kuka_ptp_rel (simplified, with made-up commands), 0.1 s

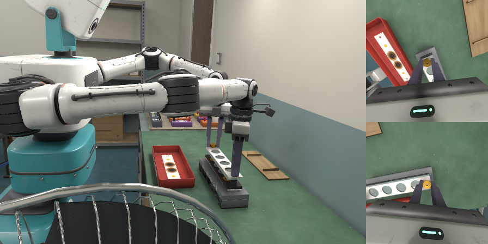R joints 97 4 -100 52 -79 87 -116, 579 -39 120, 0 0 -100, -29 -96 0, 26. L joints 109 27 -119 71 112 -77 115, 571 205 120, 0 0 -100, 98 -21 0, 26. Torso joints 351. Base. Camera 283 -799 483, 15 95 -26, 99 -14 5

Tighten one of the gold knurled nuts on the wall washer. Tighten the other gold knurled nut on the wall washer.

R: PTP_REL {A1 0.17, A2 -0.07, A3 -0.35, A4 -0.06, A5 0.34, A6 -0.13, A7 11.56}
R: GRIP(21.5)
L: PTP_REL {A1 -0.87, A2 0.37, A3 1.70, A4 0.06, A5 -1.31, A6 -0.82, A7 -11.37}
L: GRIP(21.5)
